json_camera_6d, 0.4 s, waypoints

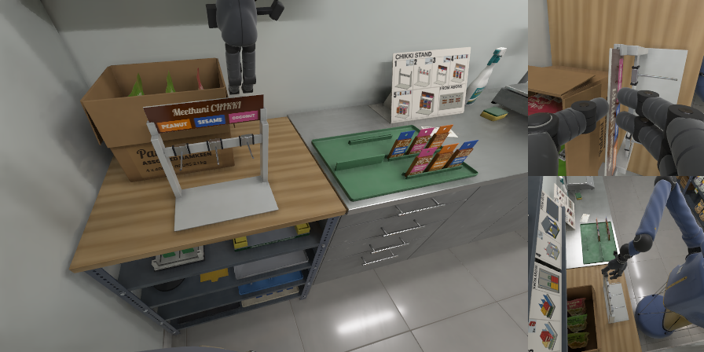R -59 -215 502, -8 47 88, 23 87 -44, 8, tips 0 -20 176, 15 11 178, -15 11 178. Base. Camera 553, 0 -72 -70
{"arm": {"position": [-0.059, -0.215, 0.502], "rotation": [0.971, -0.168, 0.173, 0.229, 0.867, -0.442], "gripper": 0.008, "thumb": [0.000, -0.020, 0.176], "index": [0.015, 0.011, 0.178], "middle": [-0.015, 0.011, 0.178]}, "base": [0.000, 0.000, 0.000]}

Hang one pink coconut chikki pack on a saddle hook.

{"arm": {"position": [0.087, -0.199, 0.532], "rotation": [0.970, -0.172, 0.169, 0.231, 0.866, -0.443], "gripper": 0.008, "thumb": [0.000, -0.020, 0.176], "index": [0.015, 0.010, 0.178], "middle": [-0.015, 0.011, 0.178]}, "base": [0.000, 0.000, 0.000]}
